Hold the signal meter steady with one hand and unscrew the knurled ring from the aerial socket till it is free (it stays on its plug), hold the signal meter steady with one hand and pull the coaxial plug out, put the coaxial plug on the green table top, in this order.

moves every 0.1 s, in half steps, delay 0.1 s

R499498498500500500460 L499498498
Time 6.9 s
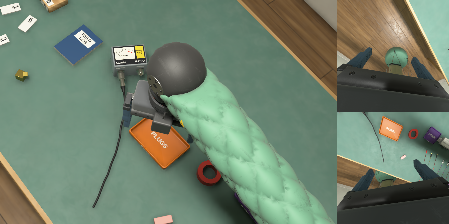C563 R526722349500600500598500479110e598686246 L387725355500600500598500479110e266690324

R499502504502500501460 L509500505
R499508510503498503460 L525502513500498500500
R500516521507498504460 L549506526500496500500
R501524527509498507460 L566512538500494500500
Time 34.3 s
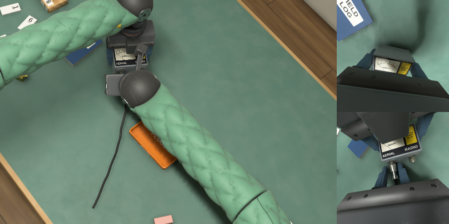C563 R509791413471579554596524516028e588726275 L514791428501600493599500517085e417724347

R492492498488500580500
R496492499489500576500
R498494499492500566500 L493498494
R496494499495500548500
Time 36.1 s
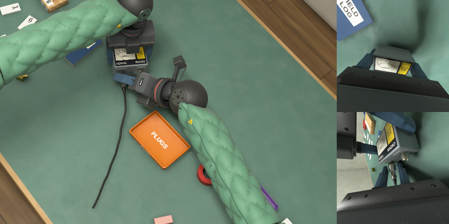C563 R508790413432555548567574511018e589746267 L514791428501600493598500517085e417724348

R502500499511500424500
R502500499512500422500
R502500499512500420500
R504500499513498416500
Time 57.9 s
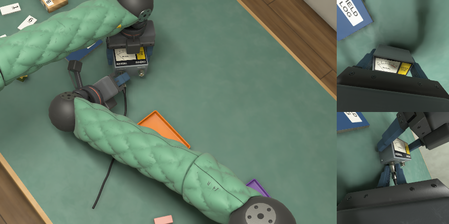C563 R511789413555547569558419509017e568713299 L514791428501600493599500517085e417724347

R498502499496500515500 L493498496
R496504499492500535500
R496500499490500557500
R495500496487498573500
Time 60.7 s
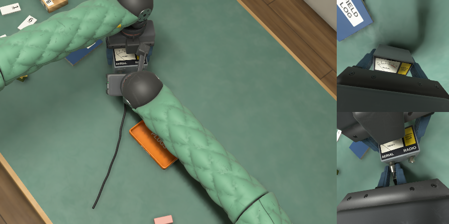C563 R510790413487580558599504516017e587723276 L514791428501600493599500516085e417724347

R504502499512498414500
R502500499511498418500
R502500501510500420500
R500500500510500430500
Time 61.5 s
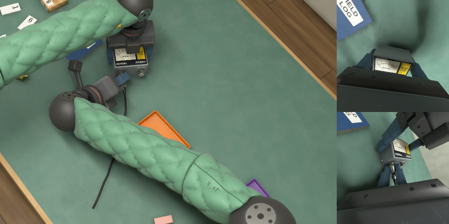C563 R511789413555547569558419509017e568713299 L514791428501600493599500517085e417724348

hold
R498502499498500501511
R498502499495500509500
R498502499495500519500 L493498496
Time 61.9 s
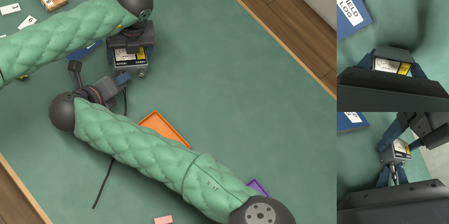C563 R511790414554549569560421510028e569713298 L514791428501600493598500517085e417724347

R497502497492498541500
R495502496490498564500
R495500496488500578500 L493498494
R492498498486500585500
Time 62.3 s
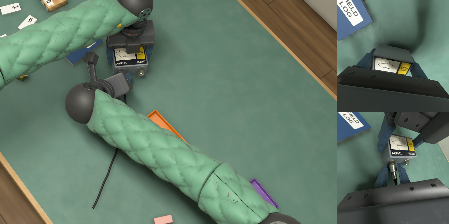C563 R511791413533568565583446514028e575715292 L514791428501600493599500517085e417724347

R492496498485500587500
R494494498485500587500
R492494498487498584500 L493498496
R492492498489498582500
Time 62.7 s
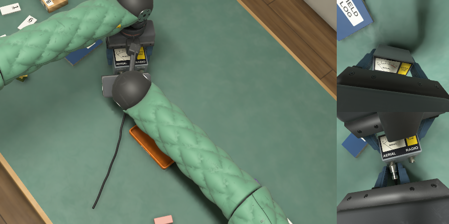C563 R509791413479581555598514516028e587724276 L514791428501600493598500517085e417724348

R494492498490500580500
R496494499488500580500
R496492501490500572500
R496492501493500560500
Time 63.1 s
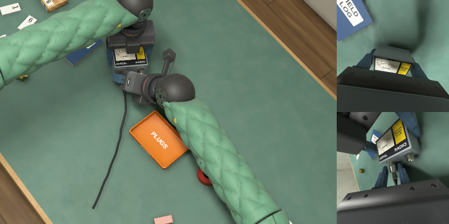C563 R509790413438561549574566512028e590741269 L514791428501600492599500517085e417724348

R496494499495500540500
R497496497498500520500e485552502
R497496497500500506500
L493498494
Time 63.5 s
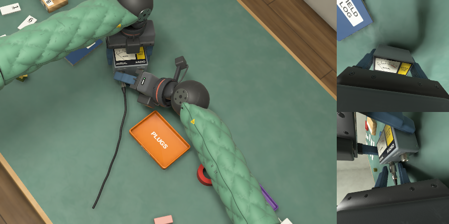C563 R509789413428550548561579510028e589749267 L514791428501600492599500517085e417724348

hold
hold
R498496499501500490472
R498496499505500474500
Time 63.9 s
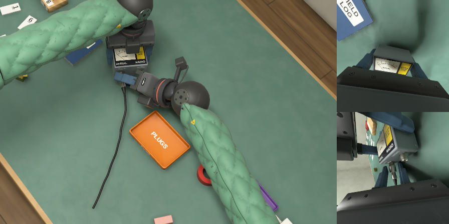C563 R509790413429551548563577510027e589749267 L514791428501600493598500517085e417724348

R498496499507500452500
R501500498508500434500
R501502498511500424500
R502502499512500420500
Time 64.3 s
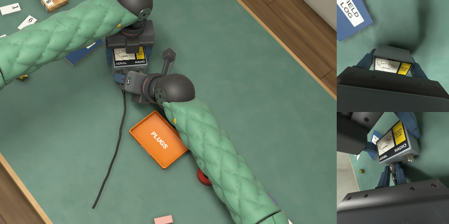C563 R509790413457573553590542515017e589732272 L513791428501600492599500517085e417724347

R503502497513498418500 L495498495
R503502497511498416500
R502502499512500414500
R502502499512500414500
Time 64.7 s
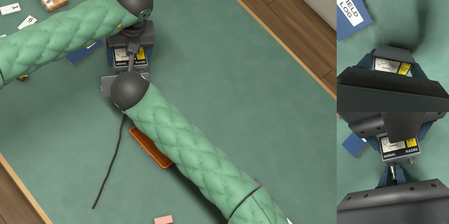C563 R510790413506579561597481516017e583720282 L514791428501600493599500516085e417724348

R504500499512500414500
R502500499511500418500
R502500499509500432500
R501500498507500446500
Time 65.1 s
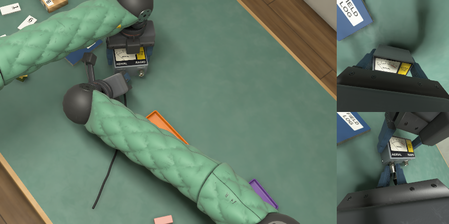C563 R511790413544559567573433511017e574715292 L514791428501600493599500517085e417724348

R501500498503500468500
R499500498499500487500 L493498494
hold
hold
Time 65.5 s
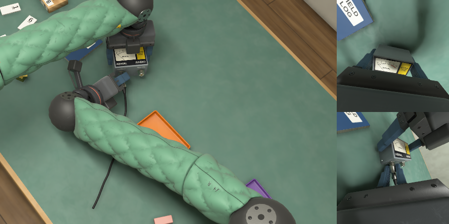C563 R511789413555547569558419509017e568714298 L514791428501600493598500517085e417724348

R499502498497500512511
R496502499495500526500
R496504499491500547500
R496502499489500568500
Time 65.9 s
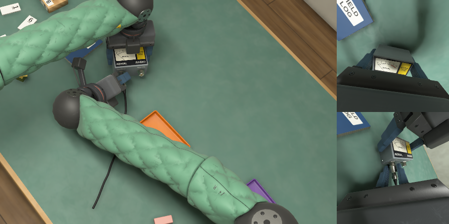C563 R511790414545559567572432512028e573715294 L514791428501600493598500517085e417724347

R495500496488500578500
R495498496487500584500
R492496498485498587500 L493498496
R492496498485498589500
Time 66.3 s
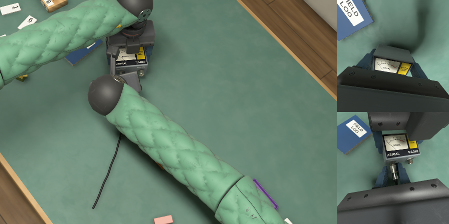C563 R510791413502580560598485516028e583721281 L514791428501600493598500517085e417724348

R492494498486500585500
R494492498489500584500
R494492500489500582500
R496494501488500580500
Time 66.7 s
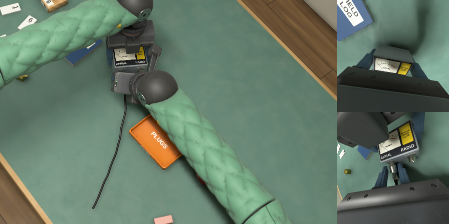C563 R509790413454572552588545514028e589733272 L514791428501600493599500517085e417724348

R496494499490500570500
R496494499494500559500
R497494497495500538500
hold
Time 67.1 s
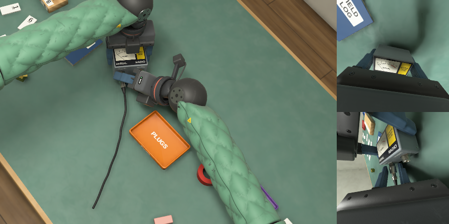C563 R509790413429552548564577510028e589746268 L514791428501600492599500517085e417724348

hold
hold
R496498499503500490472
R498500499505500476500 L495498495
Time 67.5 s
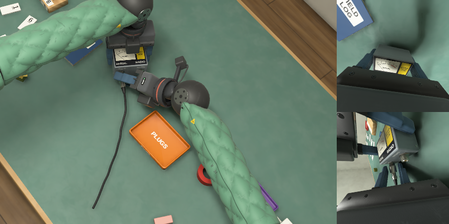C563 R509790413428550548561578510028e589749267 L514791428501600493599500517085e417724348

R498500499507500452500
R501498498511500432500
R501502498511500424500
R501502498510500420500 L493500494
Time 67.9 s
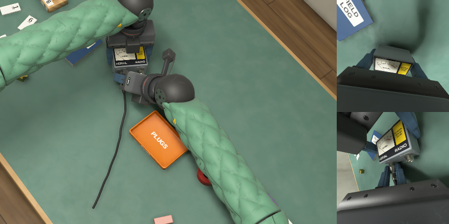C563 R509790413456573553589542515017e589732272 L514791428501600492599500517085e417724347

R502502499511500418500
R504502499512500414500
R504500499513498416500
R504500499512498414500
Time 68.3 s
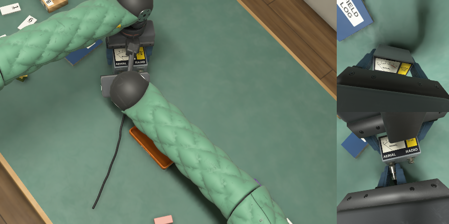C563 R510790414506579561597481516017e583719282 L514791428501600493599500516085e417724347

R502500499512500414500
R502498499512500420500
R501498498510500430500
R499498498505500445500
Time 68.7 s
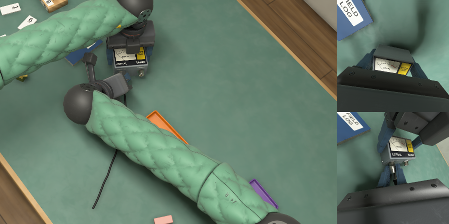C563 R511790414548556568569428510017e572714295 L514791428501600493599500517085e417724348

R499500498503500468500 L495498495
L495498495
hold
hold
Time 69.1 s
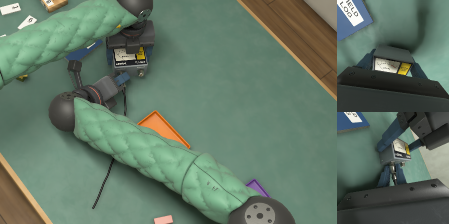C563 R511790414555547569558419509017e568713299 L514791428501600493599500517085e417724348

R496502499497500512511
R496502499495500526500
R496504499491500547500 L495498495
R494502498487500567500
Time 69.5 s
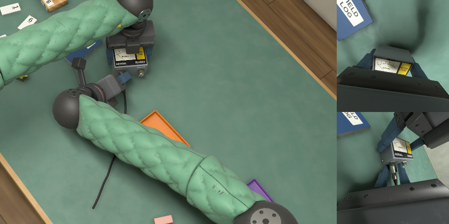C563 R511790414549555568568427511027e570714297 L514791428501600493599500517085e417724347

R495500496488498580500
R495498496487498584500
R495496496485500587500 L493498496
R490496497485500589500 L493498496
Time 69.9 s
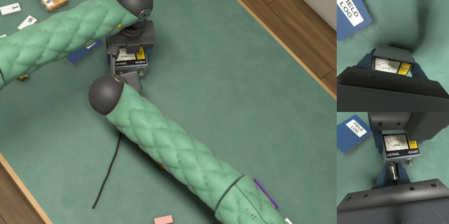C563 R510791414508579560596478516028e581719285 L514791428501600493599500517085e417724347

R492494498488500586500
R494492498489500582500
R494492498488500580500
R494492498488500580500
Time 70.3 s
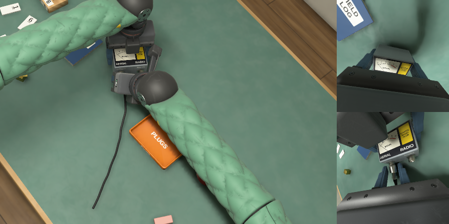C563 R509790413460575552591538515028e588728274 L514791428501600492599500517085e417724348

R496494499490500572500
R496494499494500557500
R496494499497500539500
hold
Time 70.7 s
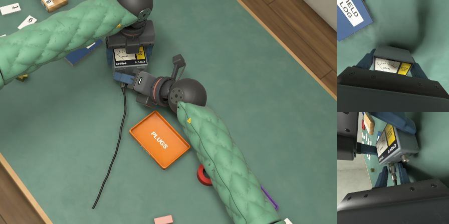C563 R509790413430553548564576510028e589746268 L514791428501600492599500517085e417724348

hold
R497498497501500490472 L495498495
R499498498503500476500
R498498499507500452500
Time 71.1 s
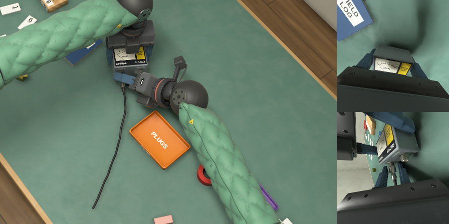C563 R508790413430553548565575511028e589748267 L514791428501600492599500517085e417724348

R498500499511498432500
R501502498512498422500
R501502498512500422500
R501504498512500420500
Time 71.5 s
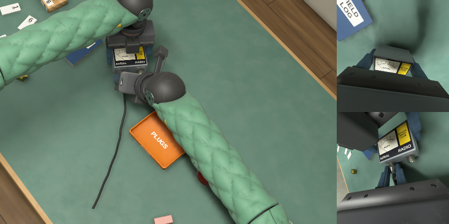C563 R509790413468578555595527516017e588727274 L514791428501600492599500516085e417724347

R503502497511500416500
R502502499511498416500
R502502499511498416500 L493500496
R502500499511500416500
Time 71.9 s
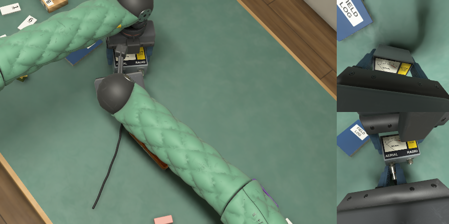C563 R510790413513577562595472515017e583719282 L514791428501600493599500516085e417724347

R501500498510500420500
R501500498507500431500
R501500498506500443500 L493498496
R499500498503498468500
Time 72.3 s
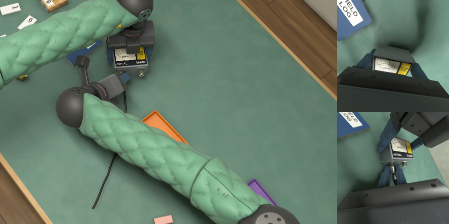C563 R511789413552550569562422509017e569713297 L514791428501600493599500517085e417724347

R499502498499500487500
R499502498499500498500 L495498495
hold
R497502497498500501511
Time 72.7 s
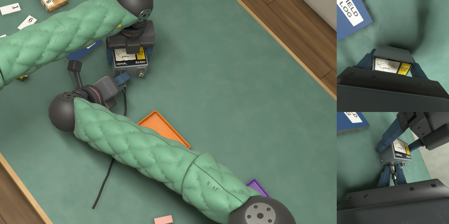C563 R511789414555547569558419509017e568713299 L514791428501600493599500517085e417724347

R496502499497500510500 L493498496
R496502499496500520500
R496502499492500541500
R495502496488498563500
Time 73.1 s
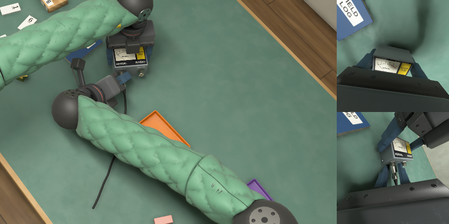C563 R511790414547557567570429511027e572714295 L514791428501600492599500517085e417724347

R495500496488498580500
R495498496486500585500 L495498495
R492496498486500585500
R492496498485500587500 L493498496
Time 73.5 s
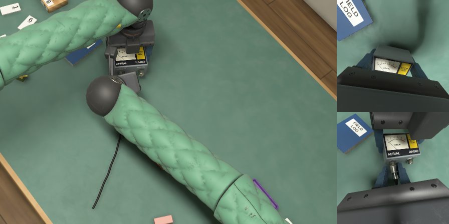C563 R510791413511579561595475516028e580718285 L514791428501600493599500517085e417724347

R494494498486500585500
R494494498489498582500
R494494498490500580500
R496494499488500580500
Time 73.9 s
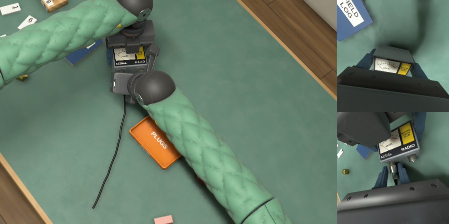C563 R508790413456573552589543514028e589731272 L514791428501600493599500517085e417724348

R496492499490500572500
R496494499493500562500
R497494497494500542500
R497496497498498520500
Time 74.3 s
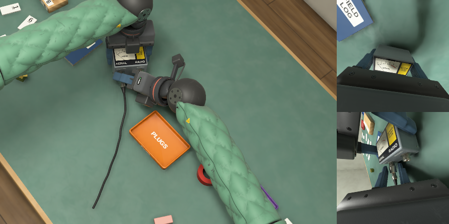C563 R508790413430553548564576510028e589745268 L514791428501600492599500517085e417724348

hold
L495498495
hold
R498496499502500494472
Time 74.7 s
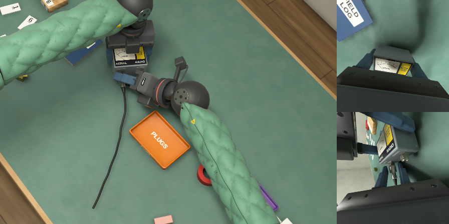C563 R508790413427550547561579511028e589749267 L514791428501600493599500517085e417724348

R501496498502500484500
R501498498506500464500
R500500500509500440500
R500502500511500426500
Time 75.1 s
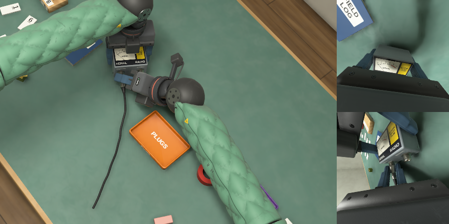C563 R508790413437561549574566513017e589744268 L514791428501600492599500517085e417724347

R501502498512500422500
R502502499512500420500
R502502499513500418500
R502502499511500416500
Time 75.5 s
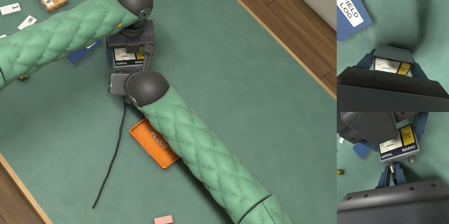C563 R510790413487580558599504516017e586722278 L514791428501600493599500516085e418724347

R502502499512498414500
R502500499512498414500
R502500499511498416500
R500500500509500424500
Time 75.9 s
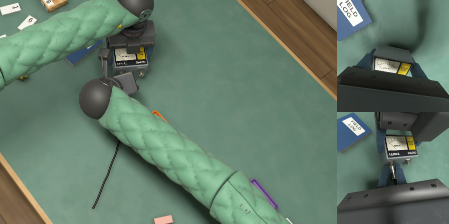C563 R511790413535566566582444513017e576715290 L514791428501600493599500517085e417724347

R500500500507500438500
R500500500504500455500
R499500498500500477500
L494498492
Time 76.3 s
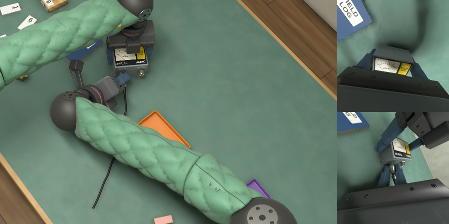C563 R511789413555547569558419509017e568713299 L514791428501600493599500517085e418724347

hold
hold
R498502499497500512511 L493498494
R496502499495498526500
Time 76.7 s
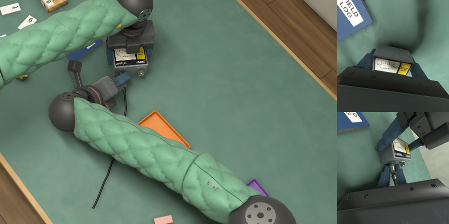C563 R511789413554549569560421509017e569713298 L514791428501600493599500517085e417724347

R496504499491498547500
R496502499487500567500
R494500498486500579500
R492498498486500585500
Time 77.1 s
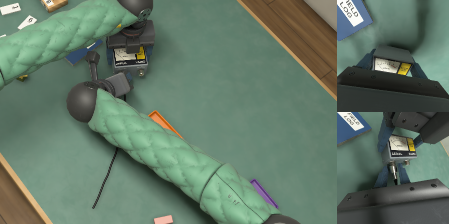C563 R510791413531570565585449514028e575715291 L514791428501600493599500517085e417724347

R492496498485500587500
R492494498487500588500
R492494498489500584500 L493498494
R494494498487498582500
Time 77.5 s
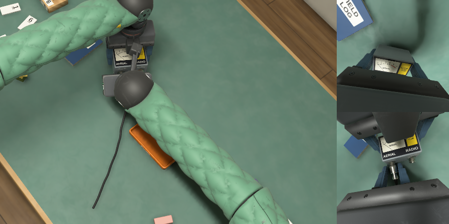C563 R509791413483581556598510516028e585722278 L514791428501600493599500517085e417724347

R494492498488498580500
R494492498488500578500 L493498494
R496494499490500572500
R496494499494500559500
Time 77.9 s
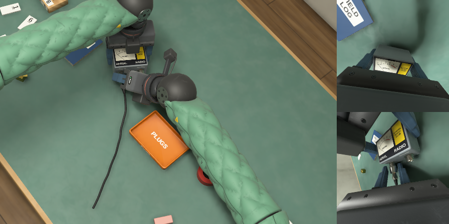C563 R509790413436560549573568512028e589742269 L514791428501600493598500517085e417724348

R494494498496500536500e482580499
hold
hold
R499496498
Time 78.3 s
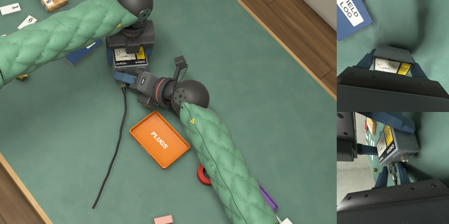C563 R508789413428550547561579510028e588750267 L514791428501600493599500517085e417723348

hold
hold
R496496499503500490472
R496498499505500476500
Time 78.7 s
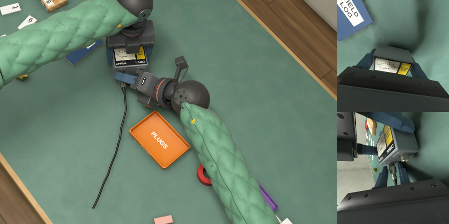C563 R508790413429552548563577511028e589749267 L514791428501600493598500517085e417724348

R498498499507500452500
R501500498511500432500
R501502498512500422500
R502502499512500422500
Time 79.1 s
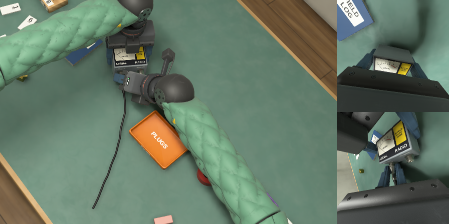C563 R509790413457573553590541515017e589732272 L514791428501600492599500517085e417724348

R502502499512500420500
R504500499511500418500
R504500499512500414500e454460566
R504500499513500412500
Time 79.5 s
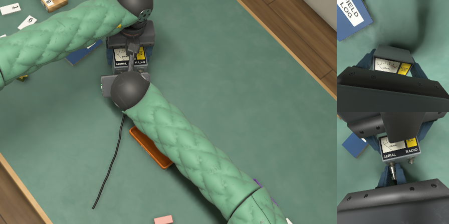C563 R510790413506579561597481516017e583720282 L514791428501600493599500516085e417724347

R502498499511498416500
R502498499510498420500
R501498498510500430500
R500498500507500446500
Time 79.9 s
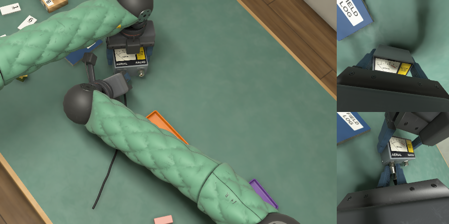C563 R511790413547556568569429511017e572715295 L514791428501600493599500517085e417724348

R498500499503500468500
R499500498499500487500 L495498495
hold
hold
